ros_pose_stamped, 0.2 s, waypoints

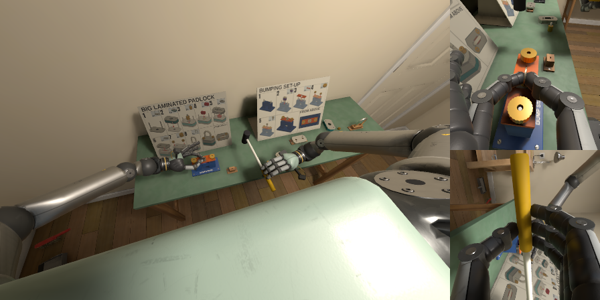R 311 -263 992, -15 98 -13, -3 13 99, 12, tips 0 -16 145, 23 14 146, 0 14 145, -23 13 146. L 482 -3 955, 7 -95 -31, -100 -6 -3, 0, tips 0 7 144, 23 -79 145, 0 -6 146, -23 -79 145. Base. Head -16 58. Camera 120 -21 1599, 50 -15 -85, -28 -96 0
right_pose: {position: {x: 0.3110, y: -0.2633, z: 0.9925}, orientation: {x: 0.060, y: -0.750, z: -0.657, w: 0.046}}
right_gripper: {position: 0.0118}
right_thumb: {thumb_x: 0.0000, thumb_y: -0.0156, thumb_z: 0.1446}
right_index: {index_x: 0.0230, index_y: 0.0142, index_z: 0.1461}
right_middle: {middle_x: 0.0000, middle_y: 0.0139, middle_z: 0.1452}
right_ring: {ring_x: -0.0230, ring_y: 0.0134, ring_z: 0.1462}
left_pose: {position: {x: 0.4818, y: -0.0033, z: 0.9551}, orientation: {x: 0.582, y: -0.563, z: 0.436, w: 0.392}}
left_gripper: {position: 0.0000}
left_thumb: {thumb_x: 0.0000, thumb_y: 0.0073, thumb_z: 0.1442}
left_index: {index_x: 0.0230, index_y: -0.0790, index_z: 0.1450}
left_middle: {middle_x: 0.0000, middle_y: -0.0058, middle_z: 0.1459}
left_ring: {ring_x: -0.0230, ring_y: -0.0790, ring_z: 0.1450}
base: {forward: 0.0000, left: 0.0000, turn_left: 0.000}
head: {pan: -0.286, tilt: 1.021}

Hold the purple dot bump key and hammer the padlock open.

right_pose: {position: {x: 0.3378, y: -0.2971, z: 0.9814}, orientation: {x: 0.056, y: -0.753, z: -0.653, w: 0.058}}
right_gripper: {position: 0.0003}
right_thumb: {thumb_x: 0.0000, thumb_y: 0.0057, thumb_z: 0.1341}
right_index: {index_x: 0.0230, index_y: 0.0012, index_z: 0.1411}
right_middle: {middle_x: 0.0000, middle_y: 0.0039, middle_z: 0.1422}
right_ring: {ring_x: -0.0230, ring_y: 0.0025, ring_z: 0.1416}
left_pose: {position: {x: 0.4819, y: -0.0030, z: 0.9554}, orientation: {x: 0.582, y: -0.563, z: 0.436, w: 0.393}}
left_thumb: {thumb_x: 0.0000, thumb_y: -0.0134, thumb_z: 0.1321}
left_index: {index_x: 0.0230, index_y: -0.0789, index_z: 0.1450}
left_middle: {middle_x: 0.0000, middle_y: 0.0253, middle_z: 0.1248}
left_ring: {ring_x: -0.0230, ring_y: -0.0789, ring_z: 0.1450}
base: {forward: 0.0001, left: 0.0000, turn_left: 0.000}
head: {pan: -0.284, tilt: 1.019}
